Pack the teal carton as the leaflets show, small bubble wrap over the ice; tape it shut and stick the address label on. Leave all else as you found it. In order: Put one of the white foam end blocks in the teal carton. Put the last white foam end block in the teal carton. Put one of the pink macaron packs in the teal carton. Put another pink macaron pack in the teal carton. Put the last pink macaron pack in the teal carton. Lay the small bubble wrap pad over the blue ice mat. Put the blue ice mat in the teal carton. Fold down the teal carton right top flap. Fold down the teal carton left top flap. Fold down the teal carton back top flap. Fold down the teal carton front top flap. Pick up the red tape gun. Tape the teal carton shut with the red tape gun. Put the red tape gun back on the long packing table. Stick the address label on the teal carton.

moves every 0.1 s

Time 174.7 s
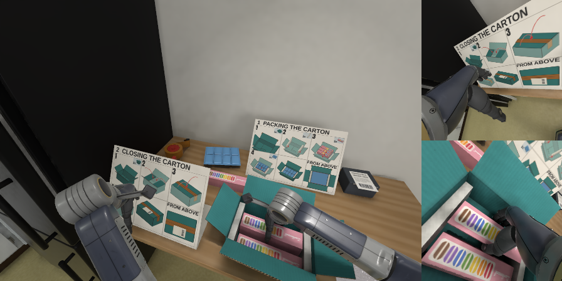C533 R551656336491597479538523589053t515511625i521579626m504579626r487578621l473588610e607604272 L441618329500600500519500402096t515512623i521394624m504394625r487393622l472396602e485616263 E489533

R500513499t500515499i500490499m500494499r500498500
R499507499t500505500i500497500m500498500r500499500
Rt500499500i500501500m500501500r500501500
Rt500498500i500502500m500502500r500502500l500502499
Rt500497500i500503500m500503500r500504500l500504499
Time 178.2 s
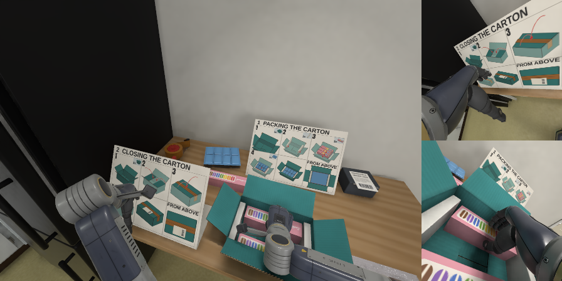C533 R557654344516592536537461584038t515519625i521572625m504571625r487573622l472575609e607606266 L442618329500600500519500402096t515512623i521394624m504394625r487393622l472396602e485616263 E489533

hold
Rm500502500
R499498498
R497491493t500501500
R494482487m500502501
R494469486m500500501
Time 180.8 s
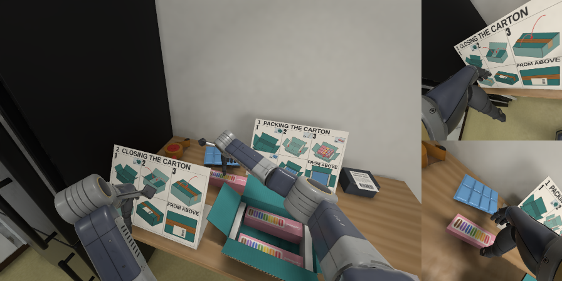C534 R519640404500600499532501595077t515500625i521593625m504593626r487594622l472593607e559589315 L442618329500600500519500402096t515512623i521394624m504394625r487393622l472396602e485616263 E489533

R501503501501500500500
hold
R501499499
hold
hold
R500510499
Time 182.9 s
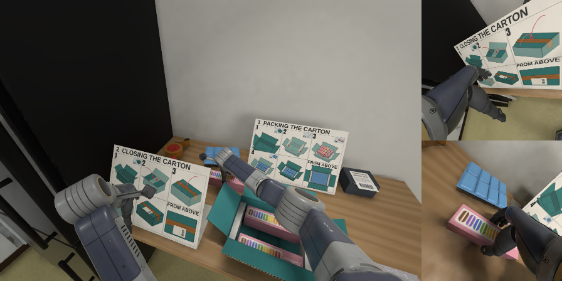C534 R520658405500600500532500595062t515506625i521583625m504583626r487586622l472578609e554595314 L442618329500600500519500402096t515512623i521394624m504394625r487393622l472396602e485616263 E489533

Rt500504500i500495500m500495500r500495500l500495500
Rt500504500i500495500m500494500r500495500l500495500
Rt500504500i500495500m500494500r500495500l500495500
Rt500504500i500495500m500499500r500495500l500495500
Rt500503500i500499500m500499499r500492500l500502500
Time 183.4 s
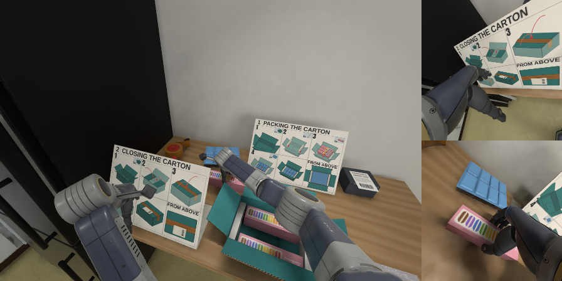C534 R520658405500600500532500595053t515509625i521577626m504578626r487578622l472571609e554595314 L442618329500600500519500402096t515512623i521394624m504394625r487393622l472396602e485616263 E489533

Rt501511499i500496499m500497499
Rt501519498i500492499m500494499r500497499
Rt501522497i500491498r501497499
Rt500523497i500488499m500492499l500499500
Ri500488498l500498500
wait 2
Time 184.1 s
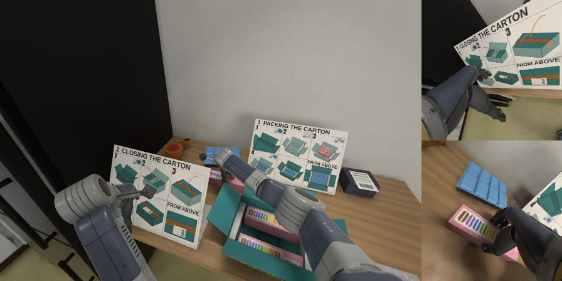C534 R520658405500600500532500595050t516511625i521576625m504576626r488576622l472572609e554595314 L442618329500600500519500402096t515512623i521394624m504394625r487393622l472396602e485616263 E489533

R500487498
R500474498e507489504
R501459498e510483506
R504451497e511483505
R512448497e516482504
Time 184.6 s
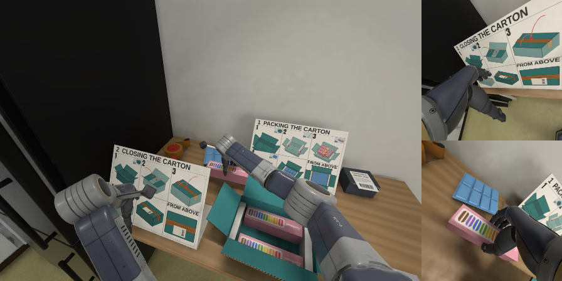C534 R521640405500600500532500595050t516511625i521576625m504576626r488576622l472572609e559590315 L442618329500600500519500402096t515512623i521394624m504394625r487393622l472396602e485616263 E489533

R520450495
R527453494
R531455494500501500500
R532456493
R531456492e522482497
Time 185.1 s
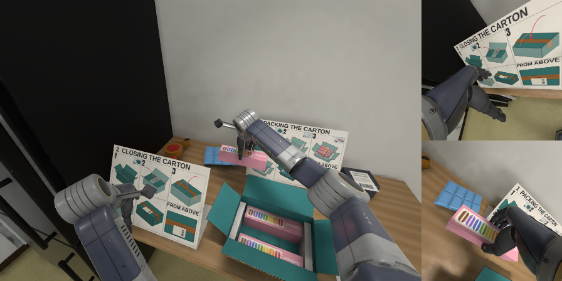C534 R537615402500600501533499594050t516511625i521576625m504576626r488576622l472572609e572582314 L442617329500600500519500402096t515512623i521394624m504394625r487393622l472396602e485616263 E489533

R532458489e523483495
R533461484499501500500e525484492
R533466476
R532471468500501500500
R529480460500501500500
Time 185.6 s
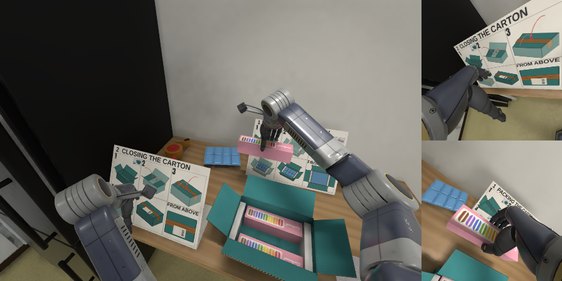C534 R555597390500600501534499594050t516511625i521576625m504576626r488576622l472572609e588576308 L442618329500600500519500402096t515512623i521394624m504394625r487393622l472396602e485616263 E489533

R526488455
R524494452499502500500e531508473
R521498450t499522497m501493498
R518502449499502500500
R514505448
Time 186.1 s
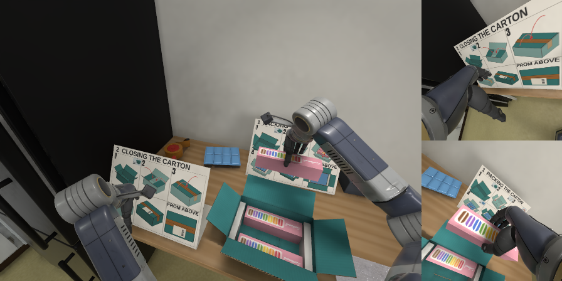C533 R566595364500600501537499593050t515511625i521576625m504576626r488576622l472572609e604582293 L441618329500600500519500402096t515512623i521394624m504394625r487393622l472396602e485616263 E489533

R506511448499501500500e518514470
R496516450499501500500e519504470
R485523455499502500500e516496476
R476527461e511492485
R470529468e503495497
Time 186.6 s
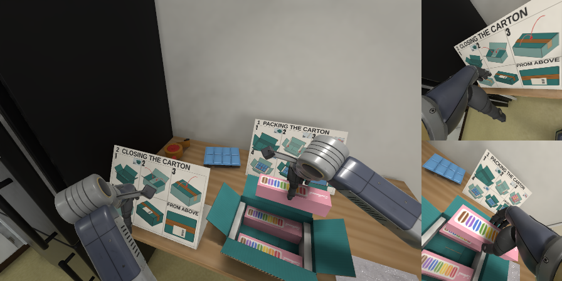C533 R561607341500600501539499592050t515511625i521576625m504576626r488576622l472572609e613585279 L441618329500600500519500402096t515512623i521394624m504394625r487393622l472396602e485616263 E489533

R469528474e496503506
R475522481e492506509
R483514487e494500508
R491506493e498496505
hold
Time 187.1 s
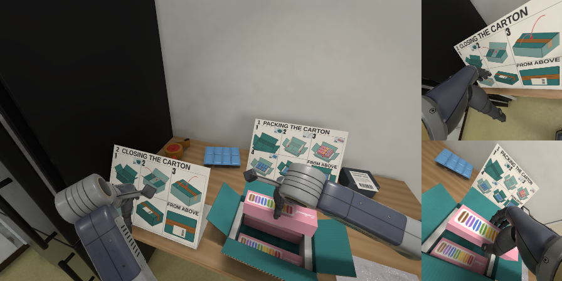C533 R551616333500600500539500592050t515511625i521576625m504576626r488576622l472572609e611585281 L442618329500600500519500402096t515512623i521394624m504394625r487393622l472396602e485616263 E489533

hold
R499499499
R499501499
R499509499
R499519499
R499528500
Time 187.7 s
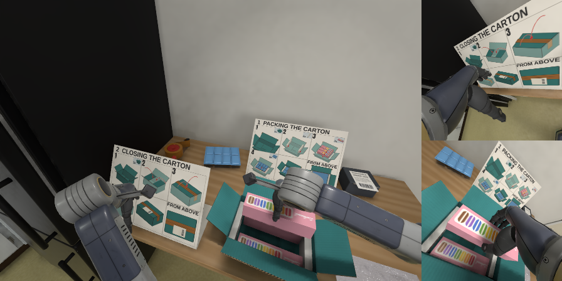C533 R551620334500600500539500592050t515511625i521576625m504576626r488576622l472572609e611587280 L442618329500600500519500402096t515512623i521394624m504394625r487393622l472396602e485616263 E489533

R500534500501500500500e500513489
R500535499e501512488
R499534499e499513490
R499532499e498513491
R499529499e498511492
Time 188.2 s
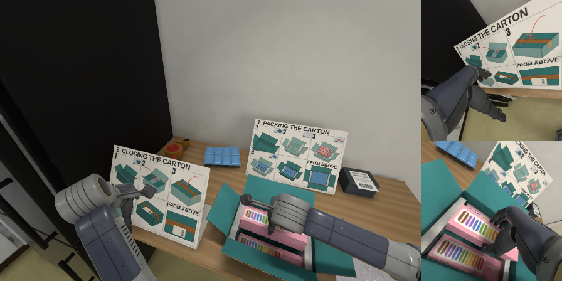C533 R551639334500600501539500592050t515511625i521576625m504576626r488576622l472572609e611595274 L441618329500600500519500402096t515512623i521394624m504394625r487393622l472396602e485616263 E489533

R499526499e498510494
R500524498e498509494
R500519498e498507496
R499514499t500517498i500492499m500495499r500498500e498504498
R499507499t500506500i500497500m500498500r500499500
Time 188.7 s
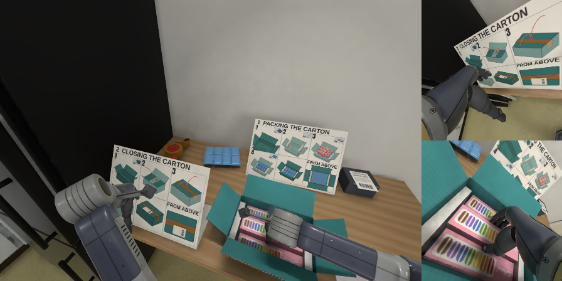C533 R551651334500600500539500592050t515511625i521576625m504576626r488576622l472572609e610599271 L442618329500600500519500402096t515512623i521394624m504394625r487393622l472396602e485616263 E489533

Rt500499500i500501500m500501500r500501500l500501500
Rt500498500i500502500m500502500r500502500l500503500
Rt500497500i500504500m500503500r500503500l500504500
Rt500496500i500505500m500504500r500504500l500505500
Rt500493500i500512500m500511500r500509500l501512500
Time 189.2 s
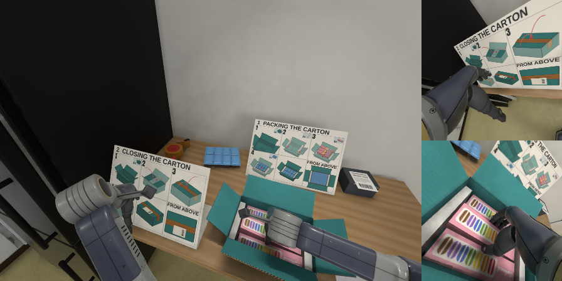C533 R551652334499600501539500592054t515508624i521577625m504578626r488579622l472576609e610599271 L442618329500600500519500402096t515512623i521394624m504394625r487393622l472396602e485616263 E489533

Ri500512500m500512500l501510500
Ri500510500m500512500
Rt500499500i500503500m500510500l500501500
Rt500501500i500498500l500501500
Rt500502500i500496500m500504500
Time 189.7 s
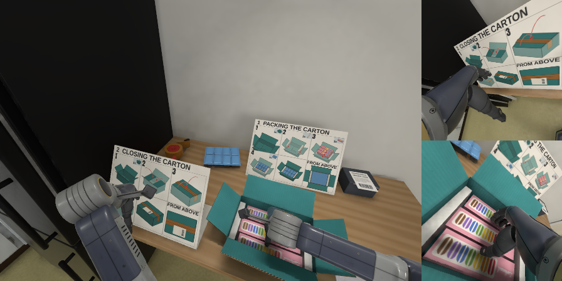C533 R551652334500600501539499592073t515502624i521590625m504590625r488588622l473587609e610599271 L442618329500600500519500402096t515512623i521394624m504394625r487393622l472396602e485616263 E489533

Rm500502500l499502500
Rt500503500m500501500
R500501499m500499500
hold
Rt501503500m499498501
Rt501504500m499497501
Rm500496501
Rm500496500
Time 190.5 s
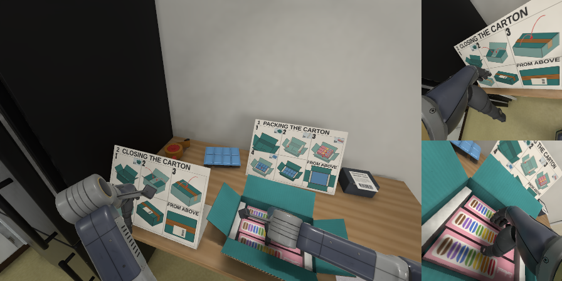C533 R551652334500600501539499592068t515505624i521587625m504589625r488588622l472589609e610599271 L442618329500600500519500402096t515512623i521394624m504394625r487393622l472396602e485616263 E489533

Rt500502500m500496500
Rm500496500
Rm500496500
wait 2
R499490498
R499478498
R499464499m500501500
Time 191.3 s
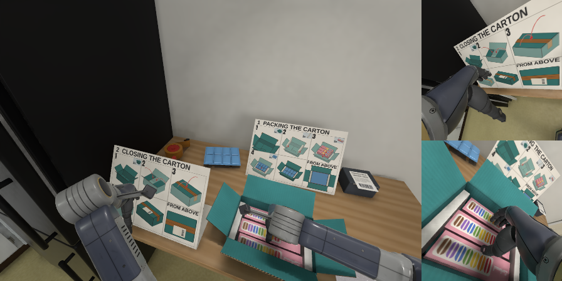C533 R551646334500600501539499592064t515507624i521587625m504585625r488588622l472589609e610598272 L442618329500600500519500402096t515512623i521394624m504394625r487393622l472396602e485616263 E489533

R499456499e502484513
R499454499e502481515
R499456499m500501500e501482514
R499465498
R499476498
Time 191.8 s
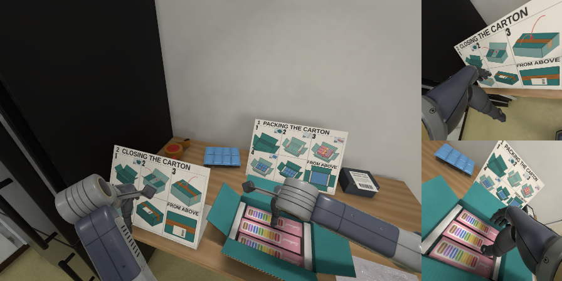C533 R551624334500600501539499592065t515507624i521587625m504587625r488588622l472589609e611589278 L442618329500600500519500402096t515512623i521394624m504394625r487393622l472396602e485616263 E489533

R499488499
hold
R499499499
hold
hold
B497495494
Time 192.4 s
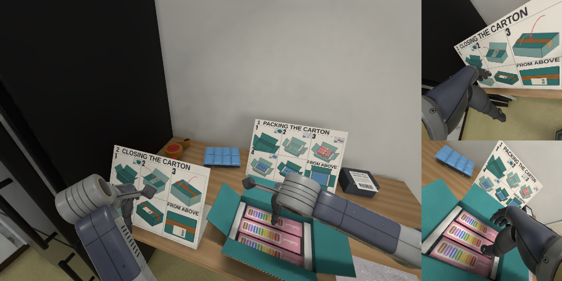C533 R551622334500600501539500592065t515507624i521587625m504587625r488588622l472589609e611588279 L442618329500600500519500402096t515512623i521394624m504394625r487393622l472396602e485616263 E489533

B492485484
B486475472
B481466461
B476458452
B472451445
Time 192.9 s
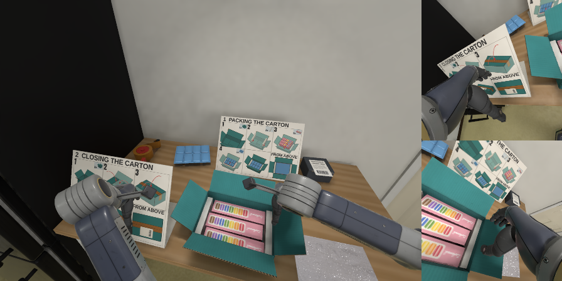C534 R551622333500600501539499592065t515507624i521587625m504587625r488588622l472589609e608588281 L442618329500600500519500402096t515512623i521394624m504394625r487393622l472396602e482616263 E489533

B469447439
B468445436
B467444435
B467445436
B469448439
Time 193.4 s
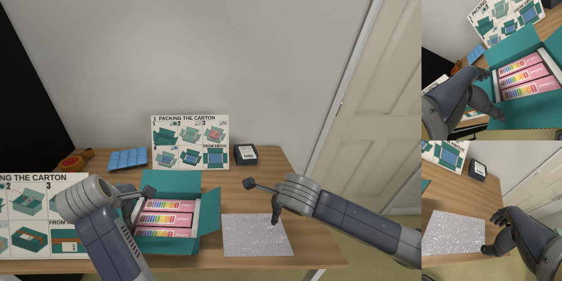C534 R551623334500600501539500592065t515507624i521587625m504587625r488588622l472589609e606588282 L441618329500600500519500402096t515512623i521394624m504394625r487393622l472396602e480616263 E489533

B472452445
B476458452
B481466461
B486476472
B492486483
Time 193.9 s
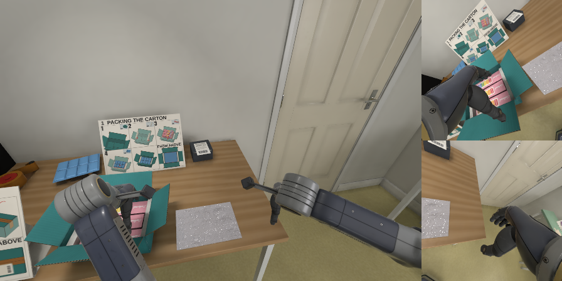C533 R550623334499600501539500592065t515507624i521587625m504587625r488588622l472589609e609588280 L440618329499600500519500402096t515512623i521394624m504394625r487393622l472396602e483616264 E489533

hold
hold
hold
hold
hold
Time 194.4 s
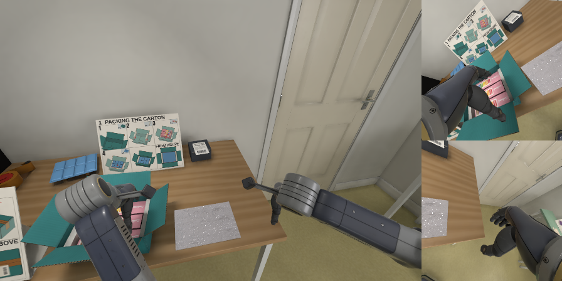C534 R551622334500600501539499592065t515507624i521587625m504587625r488588622l472589609e612588279 L442618329500600500519500402096t515512623i521394624m504394625r487393622l472396602e486616263 E489533

hold
hold
hold
R488504502500497500500t500502500i500499500m500498500r500499500l500499500 L498500499
R478509506500494500500t500505500i500498500m500499500r500497500l500498500
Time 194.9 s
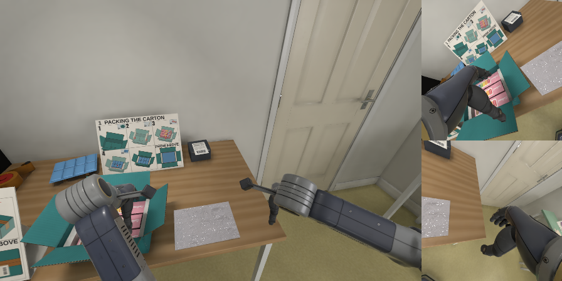C533 R548624335500600500536500593063t515508624i521586625m504586625r488587622l472588609e610589280 L441618329500600500519500402096t515512623i521394624m504394625r487393622l472396602e485616263 E489533

R467514509501491500500t500511500i500495500m500497500
R459517512501488500500t500504500i500498500m500499500e479504527
R455519513501487500500t500497500e476504528
R454519513501487500500i500501500e475505526
R453519513501487500500i500501500e472506525
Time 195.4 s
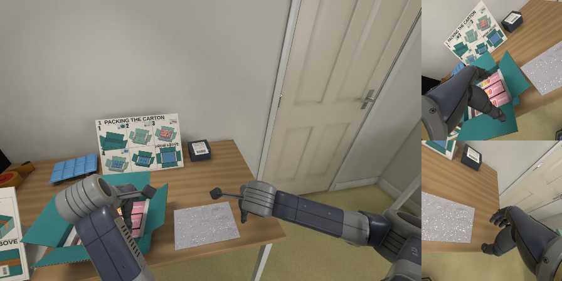C533 R526634342500600501514499599059t515510624i521584625m504584625r488585622l472587609e599592294 L442618329500600500519500402096t515512623i521394624m504394625r487393622l472396602e485616263 E489533

R453519513501487500500e471506523
R454520513501486500500e471506520
R454520513501486500500e470505519
R456518513501487500500e470504517
R459516512501489501500e472504514
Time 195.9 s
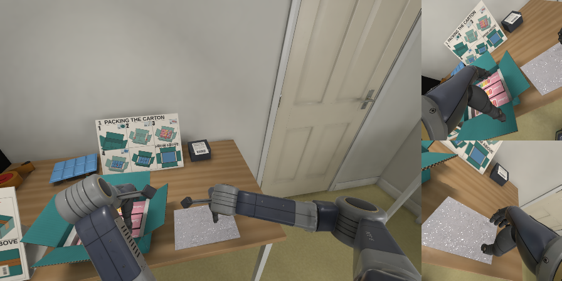C533 R501645350500600502490498599060t515509624i521584625m504584625r488585622l472587609e583594305 L442618329500600500519500402096t515512623i521394624m504394625r487393622l472396602e485616263 E489533

R468513509501491501500
R478509506501494500500
R489503503501497501500
hold
hold
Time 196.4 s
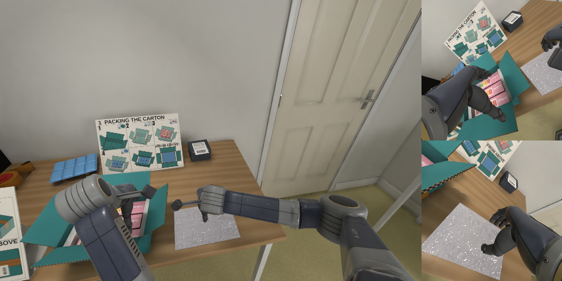C533 R493648353500600503482497598060t515509624i521584625m504584625r488585622l472587609e576595308 L442618329500600500519500402096t515512623i521394624m504394625r487393622l472396602e485616263 E489533

R500499499500500500500
hold
R500501499
R501510499
R501520499
R501529500e498511495
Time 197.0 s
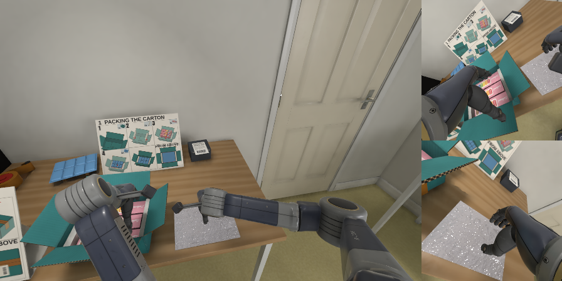C533 R494651353500600502482498598060t515509624i521584625m504584625r488585622l472587609e576598307 L442618329500600500519500402096t515512623i521394624m504394625r487393622l472396602e485616263 E489533

R501533500e497511494
R500528499e497510495
R499520499
R500510499
hold
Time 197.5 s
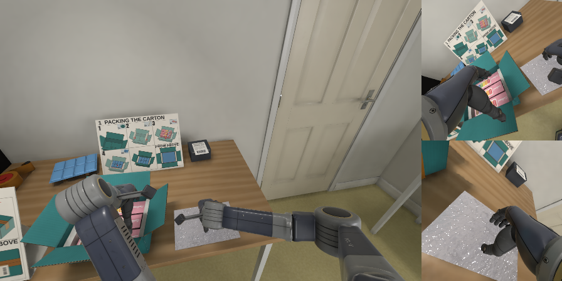C533 R494666353500600502482498598060t515509624i521584625m504584625r488585622l472587609e575602305 L442618329500600500519500402096t515512623i521394624m504394625r487393622l472396602e485616263 E489533

hold
Rt499500500
R499500499
R499502499
R500503499
R500504499
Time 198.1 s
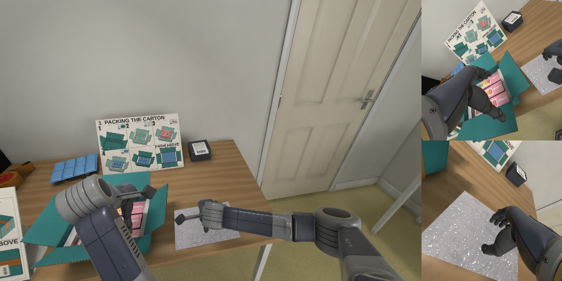C533 R494666353499600502482498598060t515509624i521584625m504584625r488585622l472587609e575603305 L442618329500600500519500402096t515512623i521394624m504394625r487393622l472396602e485616263 E489533

Rt500505500i500496500m500496500r500496500l500496500
Rt500513500i500488500m500488500r500488500l500488500
R501504499i500488500m500488500r500488500l500489500
Rt501512500i500489500m500489500r500493500l500491500
Rt501509500i500494500m500495500r500495499
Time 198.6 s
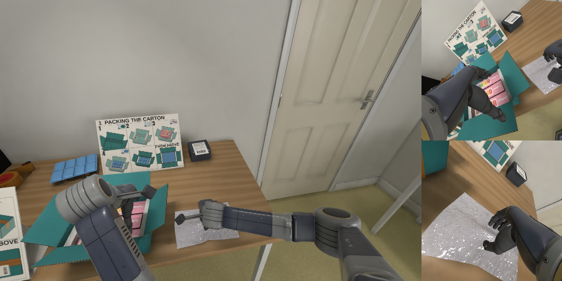C533 R494666353499600502482498598037t514519624i521571626m504571625r488573622l472574609e574603305 L442618329500600500519500402096t515512623i521394624m504394625r487393622l472396602e485616263 E489533

Rt501503500
Rt501503500m500499500r500498500
Rt501505499i500495499m500498499r500495500l500495500
Rt502520495i500488497m500494498r500494500l500493500
Rt503530491i499483495m500491498r500494500
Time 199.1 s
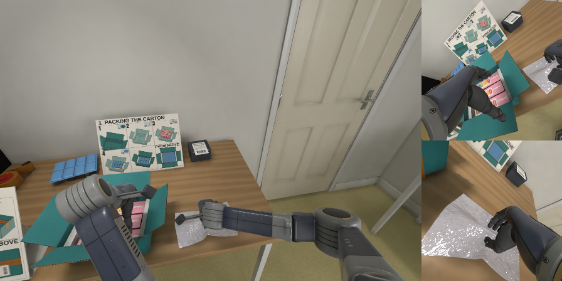C533 R494666353499600502482498598017t515532622i521563624m504565624r488565621l472567610e574603305 L442618329500600500519500402096t515512623i521394624m504394625r487393622l472396602e485616263 E489533

Rt503521494i499488497m500494499r500496500l500496500
Rt501505499i500495499r500495500l500496500
R500503498t500498501i500497500m500499501r500495500l500495500
Rt500496502i500498500
Rt500494503i500499501r500497500l500497500
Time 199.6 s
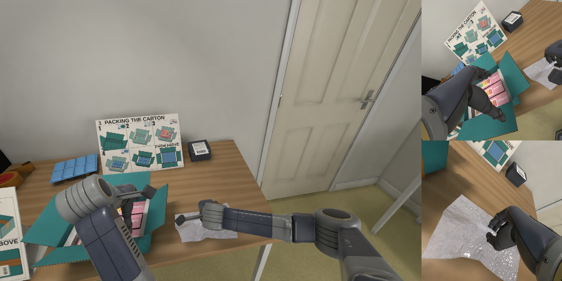C533 R494666353499600503482497598007t516538621i521559624m504561624r488559622l472561610e574603305 L442618329500600500519500402096t515512623i521394624m504394625r487393622l472396602e485616263 E489533

Rt500494503i500500501m500500501
Rt500494502r500498500l500498500
Rm500500501r500498500
Rt500501500i500497499m500498500l500498500
R500503498t501509497i500493498m500496499
Rt501514496i500491497m500495499
